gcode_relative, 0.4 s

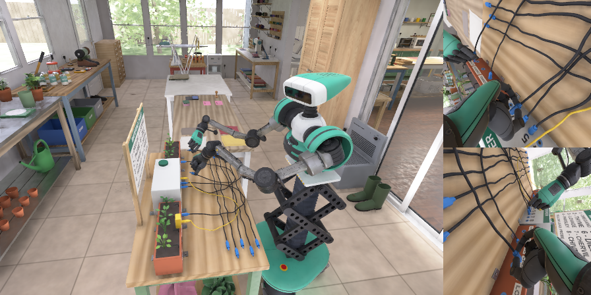R 622 -325 71, 60 1 -80, 0 100 0, 2, tips 17 34 107, 20 57 108, 6 45 63, -10 43 56, -22 42 51. L 614 -61 71, 59 35 -73, -2 91 42, 2, tips 18 -34 106, 20 -57 108, 7 -45 63, -10 -43 56, -22 -42 51. Base. Camera 640 1030 864, -14 -86 -49, -99 14 3

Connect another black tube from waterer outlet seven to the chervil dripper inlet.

T1 G91 G1 X25.7 Y-0.2 Z-7.7 A0.1 B0.0 C0.6 S0.1
T2 G91 G1 X24.3 Y-4.0 Z-8.3 A-0.2 B0.0 C-0.5 S0.0
